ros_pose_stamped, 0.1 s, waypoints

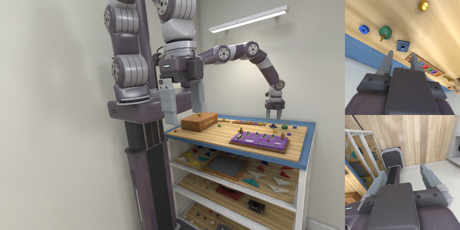R 332 -246 315, 0 0 -100, 0 -100 0, 94. L 351 626 68, -9 19 -98, -88 -47 -1, 50. Base. Camera 566 -549 405, -66 72 -23, 75 65 -11
right_pose: {position: {x: 0.3317, y: -0.2460, z: 0.3148}, orientation: {x: 1.000, y: 0.000, z: -0.001, w: 0.000}}
right_gripper: {position: 0.0940}
left_pose: {position: {x: 0.3514, y: 0.6259, z: 0.0682}, orientation: {x: -0.853, y: 0.512, z: 0.087, w: 0.056}}
left_gripper: {position: 0.0500}
base: {forward: 0.0000, left: 0.0000, turn_left: 0.000}

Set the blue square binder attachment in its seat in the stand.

right_pose: {position: {x: 0.3319, y: -0.2461, z: 0.3147}, orientation: {x: 1.000, y: 0.000, z: -0.001, w: 0.000}}
left_pose: {position: {x: 0.3519, y: 0.6266, z: 0.0626}, orientation: {x: -0.853, y: 0.512, z: 0.087, w: 0.056}}
base: {forward: 0.0000, left: -0.0002, turn_left: 0.000}
